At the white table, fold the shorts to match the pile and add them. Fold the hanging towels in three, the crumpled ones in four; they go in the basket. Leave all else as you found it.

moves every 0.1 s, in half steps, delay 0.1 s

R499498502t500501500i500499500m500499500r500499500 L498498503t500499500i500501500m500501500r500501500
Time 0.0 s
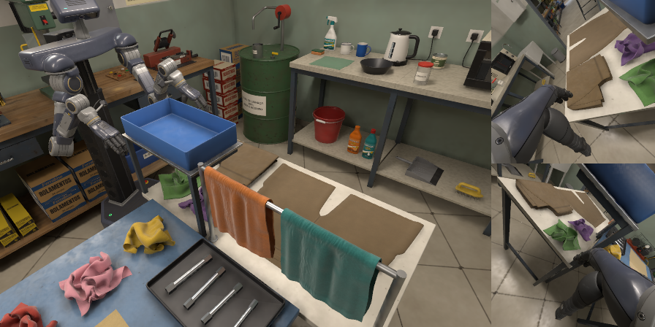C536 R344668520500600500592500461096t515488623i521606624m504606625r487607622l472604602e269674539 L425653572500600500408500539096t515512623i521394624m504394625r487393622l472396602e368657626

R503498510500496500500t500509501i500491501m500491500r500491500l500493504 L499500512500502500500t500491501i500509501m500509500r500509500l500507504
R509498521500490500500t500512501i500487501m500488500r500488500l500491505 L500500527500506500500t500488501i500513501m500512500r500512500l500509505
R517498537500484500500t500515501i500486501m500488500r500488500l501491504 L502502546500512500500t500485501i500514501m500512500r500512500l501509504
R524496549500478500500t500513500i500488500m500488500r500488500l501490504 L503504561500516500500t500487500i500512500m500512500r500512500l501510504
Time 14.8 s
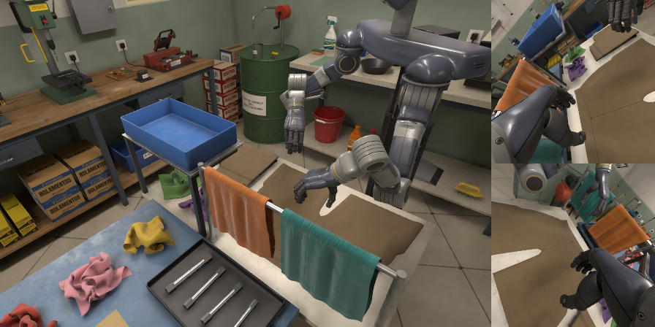C536 R541653488500600500486500401060t515510625i521584625m504584625r488585622l473583611e546644578 L541647404500600501586500449060t515491624i521416625m504415625r488415622l473413609e603652417

R575518478497482500500 L511514478500504503500e522498486
R579520476500482500500 L511518478e526496484
R580524474500482500500 L509520477500502500500e529496484
R579526473498480499500 L509520477500504500500e526494484
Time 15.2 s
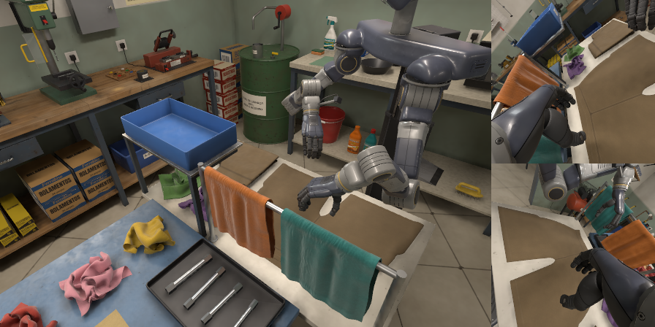C536 R558657483500600500499500400060t515510625i521584625m504584625r488585622l473583611e548647574 L543651399499600501585501447060t515491624i521416625m504415625r488415622l473413609e608652414

R579526473498480499500 L511522478e528496486
R577526472498482499500 L510526480499504502500e527498487
R576526471498484499500 L508528479499504502500e519500494
R573528471499484502500 L507528480502504501500
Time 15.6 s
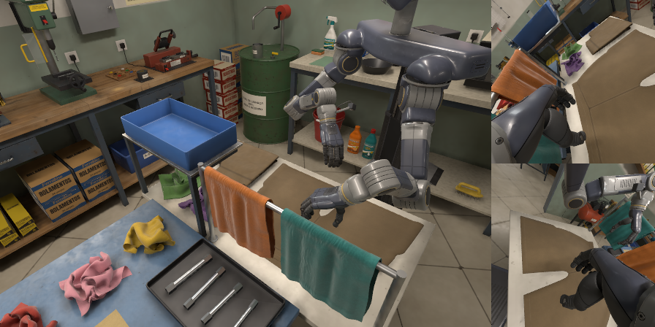C536 R574663476500600499513499401060t515510625i521584625m504584625r488585622l473583611e550650567 L544657393499600501583501444060t515491624i521416625m504415625r488415622l473413609e614651411

R571530470499482502500 L506530482502504501500
R571530467498482499500 L506530482499504502500
R569530466498484499500 L506532482
R567530465498484499500 L506532482500504500500
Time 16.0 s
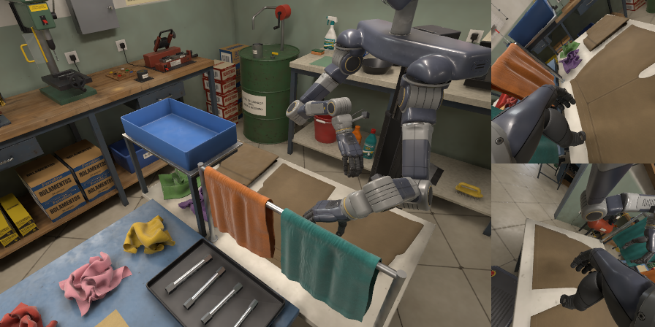C536 R590670468500600499526499404060t515510625i521584625m504584625r488585622l473583611e552652558 L545664389498600501581502442060t515491624i521416625m504415625r488415622l473413609e616652411

R564532463498484499500 L503534482500504500500
R563532461498484499500 L503534482499504502500
R560534457497486500500 L502536484500504500500
R559534456499486502500e508490444 L501536486500504500500
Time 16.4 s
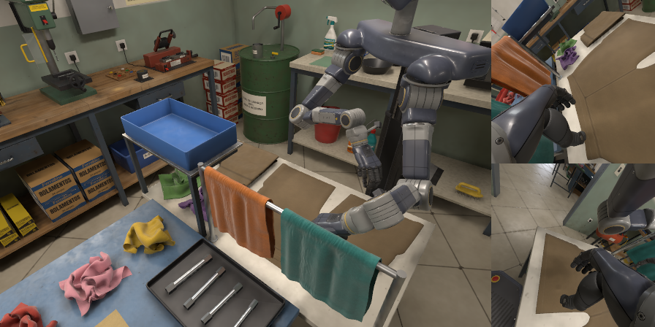C536 R604677459501600498538498407060t515510625i521584625m504584625r488585622l473583611e554653548 L546672384498600502580503440060t515491624i521416625m504415625r488415622l473413609e617652412

R557534455500486500500 L501538486499504502500
R556534454498486499500 L501540486499504502500
R556536454498486499500 L501544486498504499500
R554538455498486499500 L499546487498504499500
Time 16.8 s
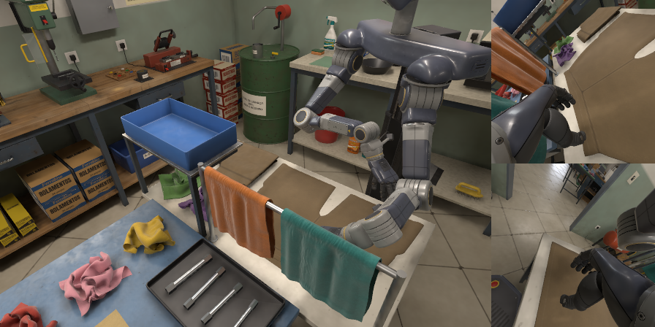C536 R616686448501600499548499412060t515510625i521584625m504584625r488585622l473583611e557651535 L546681380498600502578503437060t515491624i521416625m504415625r488415622l473413609e616652412

R553540454498486499500 L499550487500504500500
R553542454497486500500 L498554486500504500500
R549540456497488500500 L498552486499504502500
R545538461498490499500 L498548489499504502500
